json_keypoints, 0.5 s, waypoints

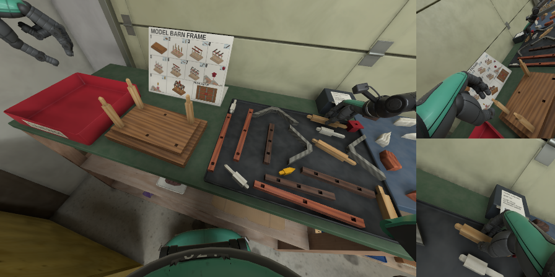R 515 -552 38, 13 23 -97, 87 -50 0, 14, tips 15 36 126, 21 67 128, 4 65 128, -10 40 66, -21 39 59. L 534 318 302, 17 -29 -94, -48 81 -34, 27, tips 15 -26 125, 24 -68 125, 6 -68 126, -10 -40 66, -21 -39 60. Base. Camera 138 -7 442, 62 -6 -78, -8 -100 1
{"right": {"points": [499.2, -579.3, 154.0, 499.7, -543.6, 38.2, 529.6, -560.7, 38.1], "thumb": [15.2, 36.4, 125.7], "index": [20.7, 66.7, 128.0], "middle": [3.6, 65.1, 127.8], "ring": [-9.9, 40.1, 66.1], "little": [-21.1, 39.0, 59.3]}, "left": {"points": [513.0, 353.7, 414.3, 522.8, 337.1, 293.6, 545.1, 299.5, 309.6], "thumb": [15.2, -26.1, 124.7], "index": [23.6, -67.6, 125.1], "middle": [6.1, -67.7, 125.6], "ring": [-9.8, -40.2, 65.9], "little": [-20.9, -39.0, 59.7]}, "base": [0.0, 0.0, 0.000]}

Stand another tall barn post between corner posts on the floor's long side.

{"right": {"points": [505.0, -443.5, 304.1, 516.6, -428.8, 185.2, 536.4, -432.4, 188.4], "thumb": [13.6, 56.2, 118.8], "index": [20.5, 58.4, 126.3], "middle": [4.4, 52.8, 122.9], "ring": [-10.0, 40.2, 65.5], "little": [-21.6, 39.0, 59.2]}, "left": {"points": [512.7, 354.2, 414.4, 522.5, 337.7, 293.6, 544.9, 299.8, 309.7], "thumb": [15.5, -26.1, 124.7], "index": [23.9, -68.4, 125.7], "middle": [6.3, -68.4, 125.4], "little": [-20.6, -39.1, 59.8]}, "base": [0.1, 0.1, 0.000]}
